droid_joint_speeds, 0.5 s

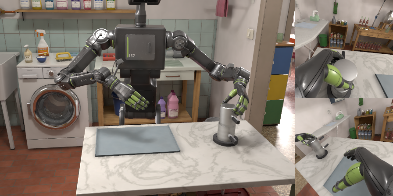R joints 38 38 -48 116 69 -49 50, 412 14 193, -30 73 -62, 92 38 0, 96, tips 15 -9 124, 21 103 125, 4 103 125, -13 103 121, -28 102 104. L joints -13 51 27 102 82 -52 25, 459 425 174, 33 -65 -69, -92 -39 -7, 76, tips 15 -2 126, 21 -92 126, 4 -93 125, -12 -90 122, -28 -92 108. Torso joints 462. Base. Camera 1749 23 683, -94 1 -34, 1 100 2

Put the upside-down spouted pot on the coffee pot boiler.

[0.00, 0.00, 0.00, 0.00, 0.00, 0.00, 0.00, 0.00, 0.000, 0.000, 0.000, 0.000, 0.000, 0.000, 0.000, 0.000, 0.000, 0.000, 0.000, 0.000, 0.000, 0.000, 0.000, 0.04, 0.04, -0.09, -0.03, -0.06, -0.02, 0.06, 0.36, 0.000, 0.000, 0.000, 0.000, 0.000, 0.000, 0.000, 0.000, 0.000, 0.000, 0.000, 0.000, 0.000, 0.000, 0.000, 0.000, 0.000, 0.000, 0.000]
